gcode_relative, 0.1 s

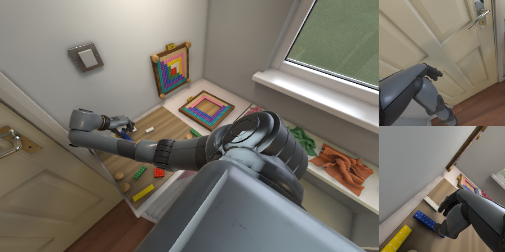R 627 -180 64, -1 -1 -100, 0 -100 1, 29, tips 17 24 124, 26 69 124, 6 70 125, -13 40 66. L 495 472 235, 0 0 -100, -100 0 0, 96, tips 17 13 122, 29 -106 123, 6 -107 125, -18 -107 121. Base. Head -50 51. Camera 99 -58 639, 40 -49 -78, -77 -64 0

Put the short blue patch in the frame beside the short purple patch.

T1 G91 G1 X0.8 Y1.0 Z-2.3 A0.0 B0.0 C0.0 S29.5
